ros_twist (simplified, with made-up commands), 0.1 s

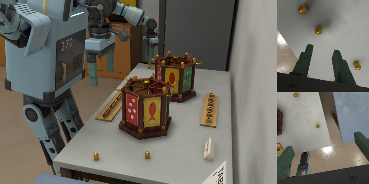R 412 -381 372, 0 0 -100, 0 -100 0, 110. L 269 692 109, -2 -4 -100, 82 -57 1, 36. Base. Camera 765 -1131 690, -27 87 -42, 95 30 0

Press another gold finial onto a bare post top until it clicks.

right_twist: {linear: {x: 0.000, y: 0.000, z: 0.000}, angular: {x: 0.00, y: 0.00, z: 0.00}}
right_gripper: {position: 0.110}
left_twist: {linear: {x: -0.067, y: 0.168, z: -0.132}, angular: {x: 0.08, y: -0.08, z: 0.06}}
left_gripper: {position: 0.036}
cmd_vel: {linear: {x: 0.000, y: 0.000}, angular: {z: 0.00}}
